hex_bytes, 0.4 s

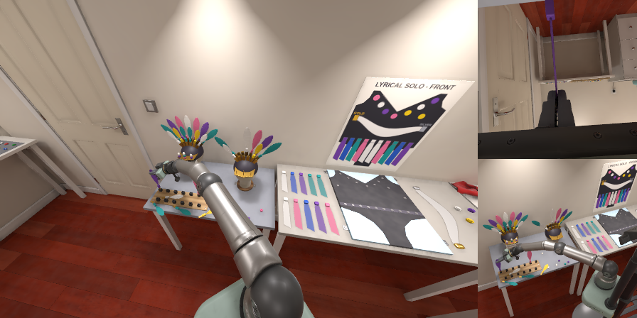R -534 694 696, -90 40 15, -17 0 -99, 2. Base. Head -27 40. Camera 875, 0 64 77, 100 0 0

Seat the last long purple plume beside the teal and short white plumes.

4C579E5A0800800800FFF800800800800800
